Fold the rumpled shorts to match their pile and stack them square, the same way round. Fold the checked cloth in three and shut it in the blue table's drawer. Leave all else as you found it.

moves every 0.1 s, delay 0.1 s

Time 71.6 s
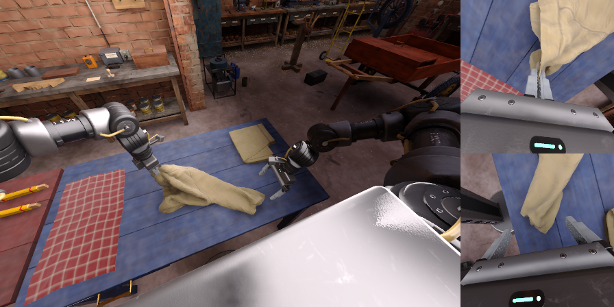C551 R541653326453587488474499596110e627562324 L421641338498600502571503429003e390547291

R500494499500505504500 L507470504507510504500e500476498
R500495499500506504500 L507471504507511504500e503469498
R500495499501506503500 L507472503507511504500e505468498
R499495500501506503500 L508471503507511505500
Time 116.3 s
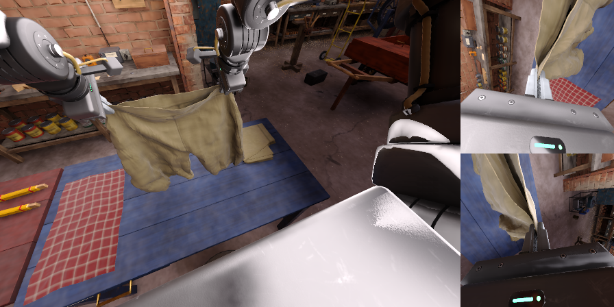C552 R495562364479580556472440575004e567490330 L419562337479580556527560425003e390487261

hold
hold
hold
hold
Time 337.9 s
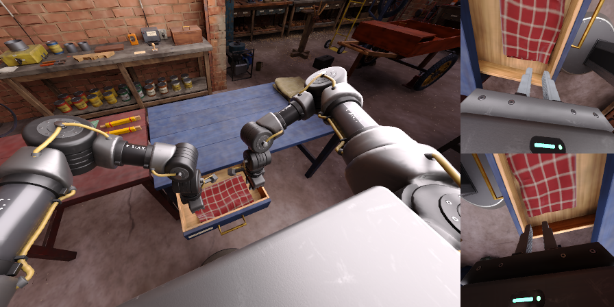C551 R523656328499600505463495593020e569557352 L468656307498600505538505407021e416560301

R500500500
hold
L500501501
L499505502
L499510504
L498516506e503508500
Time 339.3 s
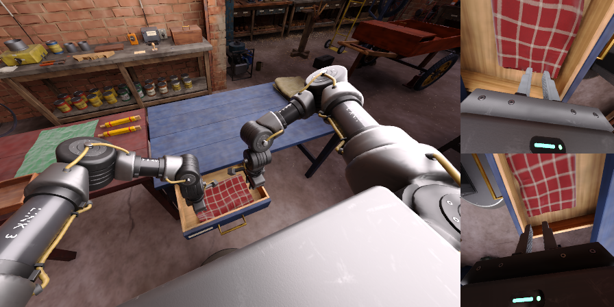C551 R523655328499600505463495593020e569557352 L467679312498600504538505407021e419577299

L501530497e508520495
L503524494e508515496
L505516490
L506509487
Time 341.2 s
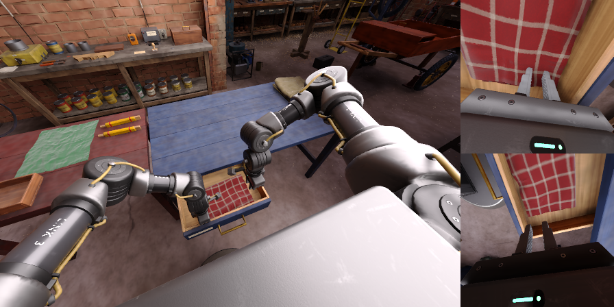C551 R523655328499600505463495593020e569557352 L470693306498600505538505407021e422586296

L500475500
L499470501
L499467501e496475507
L498466501e496473507
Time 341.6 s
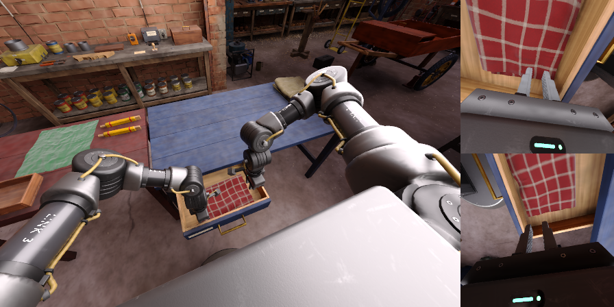C551 R523655328499600505462495593020e569557352 L469682306498600505538506407021e420578299

L497466501e494472506
L495466501
L493467501
L492470500
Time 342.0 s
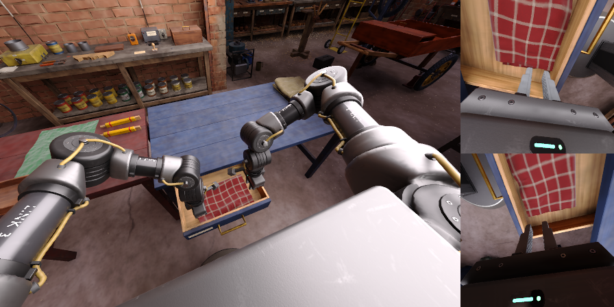C551 R523656328499600505463495593020e569557352 L468667307498600505538506407021e416566301

L493473500
L494479500
L495485500
L497492500
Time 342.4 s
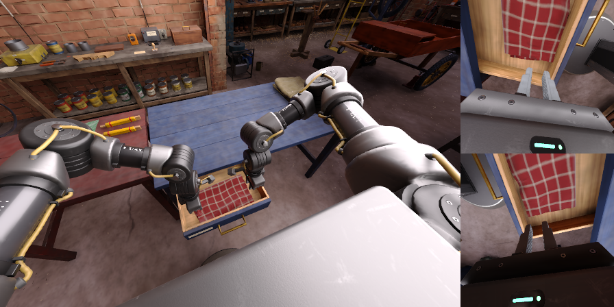C551 R523656328499600505463495593020e569557352 L465657307498600505538505407021e413559301

hold
hold
R497500492 L496496498500500500505
R494500483500500500503e483502501 L491492496500500500516
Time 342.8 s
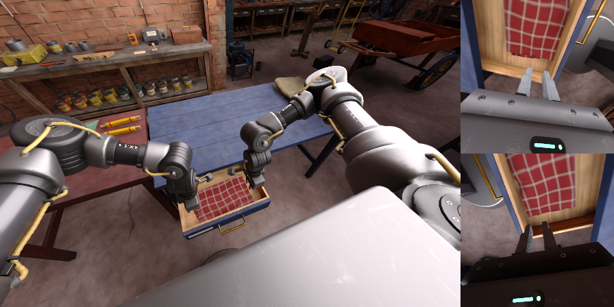C551 R523656328499600505463495593020e568557352 L465656307498600505538505407021e412558300

R490501474e472503501 L484487493
R487502468500500500505 L479483490500500500516
R486504463 L475480488
R486505462 L472479487500500500514
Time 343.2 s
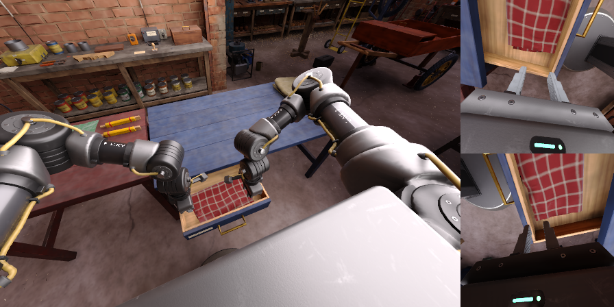C551 R518656317499600505463495593025e555560352 L458650304498600505538505407051e404553298

R487507463 L470479486
R488508466500500500503 L469480485499500500514e470479484
R488510468502500501500 L469482484
R489511472504500502500e446512481 L468482483500500500515
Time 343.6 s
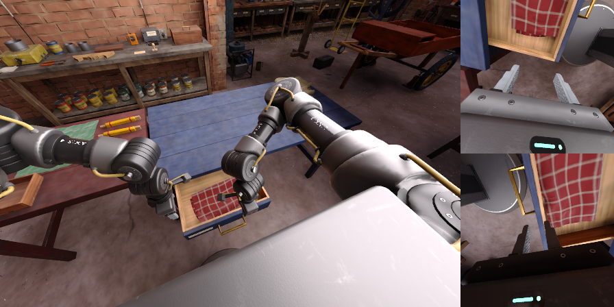C552 R512659300498600506463494593028e534566348 L443639297498600505538505407078e391544291

R490514475505500502500e445511477 L467483483
R491518477505500502500e445510473 L467484482500500500513
R493520480505500502500e452515472 L468487482
R494519485505500502500e464518475 L471488485499500501505
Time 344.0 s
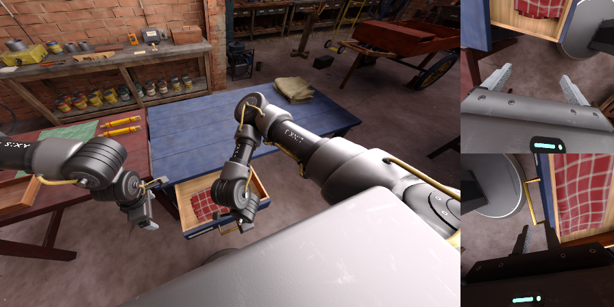C551 R509666291495599512463487592028e512572337 L431634290498600505537505407105e377539280

R496516489 L477491488
R498512493502499501500 L484493492e488489485
R499506497 L492497495500500500500e493491491
hold
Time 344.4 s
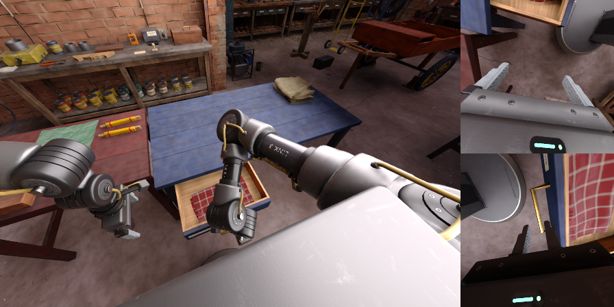C551 R508672287493598516463482591028e506578331 L422631286497600505537505407110e371535273

L500500500
hold
hold
hold
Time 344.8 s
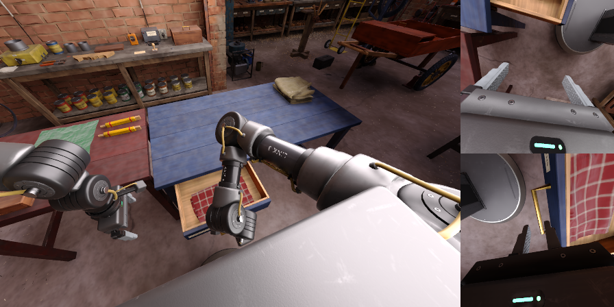C551 R507672287493598516463482591028e506578331 L422631286498600505537505407110e371534273

R500506501
R500513503
R499521504
R498526506
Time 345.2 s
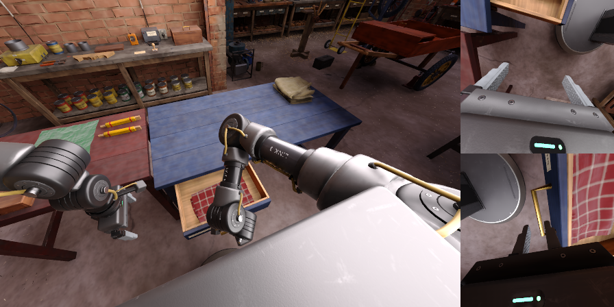C551 R507679288494598516462482591028e511582332 L422631286498600505537505407110e371534273

R498529506
R498528506e532528504
R498523505e533529501
R499517504e528524500
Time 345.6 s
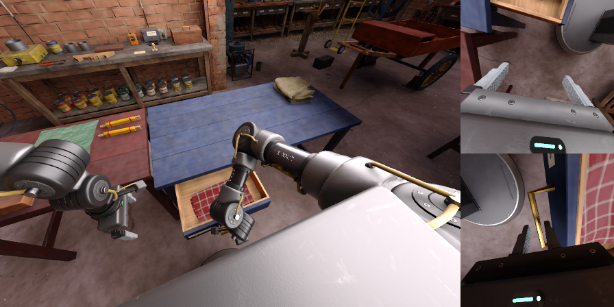C551 R506689291494598517462482591028e523593334 L422631286498600505537505407110e371534273

R499509502e518514500
hold
hold
hold
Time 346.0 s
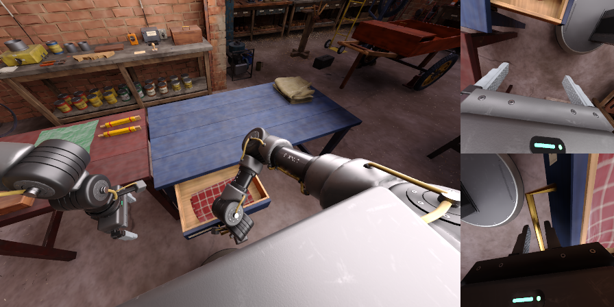C551 R506691291494598517462482591028e527597334 L422631286498600505537505407110e371534273

R500500500500501500472
hold
hold
hold
